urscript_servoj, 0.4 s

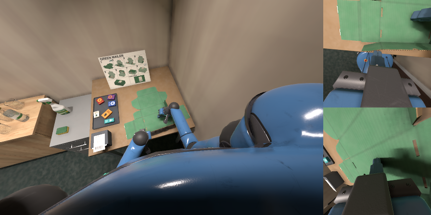R joints 0 -1 87 28 -74 11, 478 -115 16, 23 45 -86, -21 -84 -50, 0. L joints -45 -17 122 -12 -90 38, 326 33 106, 34 -4 -94, -10 -99 1, 0. Torso joints 761. Base. Camera 90 -19 870, 47 -15 -87, -30 -95 0
servoj([0.0013, -0.0094, 1.5261, 0.4882, -1.2950, 0.1911]) # right
rq_move(255) # right
servoj([-0.7894, -0.2966, 2.1370, -0.2097, -1.5675, 0.6606]) # left
rq_move(255) # left
set_torso([0.761])
set_base([0.000, 0.000, 0.0000])

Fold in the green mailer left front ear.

servoj([-0.0070, -0.0048, 1.4876, 0.4750, -1.2683, 0.1855]) # right
rq_move(253) # right
servoj([-0.7897, -0.2999, 2.1604, -0.2010, -1.6618, 0.8053]) # left
rq_move(241) # left
set_torso([0.760])
